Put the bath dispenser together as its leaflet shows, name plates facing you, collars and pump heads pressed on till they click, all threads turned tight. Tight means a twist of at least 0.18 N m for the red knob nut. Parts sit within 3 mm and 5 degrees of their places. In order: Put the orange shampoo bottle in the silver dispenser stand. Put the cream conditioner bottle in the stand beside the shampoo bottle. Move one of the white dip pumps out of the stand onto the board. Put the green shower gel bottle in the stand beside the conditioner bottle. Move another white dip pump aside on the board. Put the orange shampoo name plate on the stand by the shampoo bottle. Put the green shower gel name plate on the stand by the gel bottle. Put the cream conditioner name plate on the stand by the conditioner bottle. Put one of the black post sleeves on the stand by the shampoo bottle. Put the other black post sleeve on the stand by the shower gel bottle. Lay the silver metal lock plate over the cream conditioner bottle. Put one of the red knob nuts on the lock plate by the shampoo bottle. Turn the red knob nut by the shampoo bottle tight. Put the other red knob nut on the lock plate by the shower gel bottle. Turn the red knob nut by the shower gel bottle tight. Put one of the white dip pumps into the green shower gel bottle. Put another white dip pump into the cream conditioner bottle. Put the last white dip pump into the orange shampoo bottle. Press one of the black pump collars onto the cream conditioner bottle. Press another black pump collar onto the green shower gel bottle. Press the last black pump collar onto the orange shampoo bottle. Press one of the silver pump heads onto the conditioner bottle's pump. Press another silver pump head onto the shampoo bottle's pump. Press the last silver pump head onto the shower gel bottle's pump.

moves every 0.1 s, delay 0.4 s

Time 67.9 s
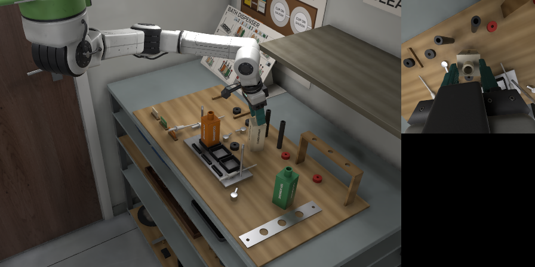C537 R552702534525597508529500404044e458638552

R500499500
hold
hold
hold
hold
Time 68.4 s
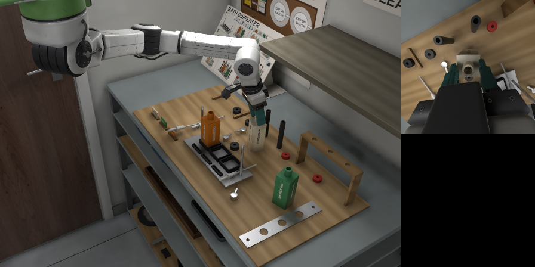C537 R552702534525597508529500404039e458638552

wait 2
R500494500
R499487500e499491504
R494480497500498500500e497487506
R486476493500495500500
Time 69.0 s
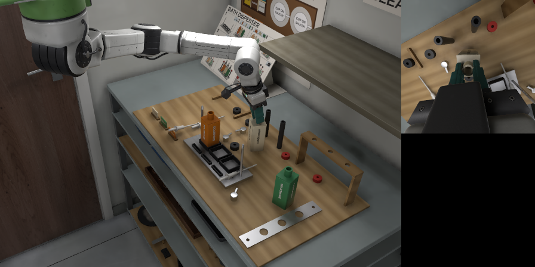C537 R552702534525597508529500404022e458638552

R474478487500491500500
R462483481500487500500
R455488478500484500500e477499509
R454490478500484500500e478499508
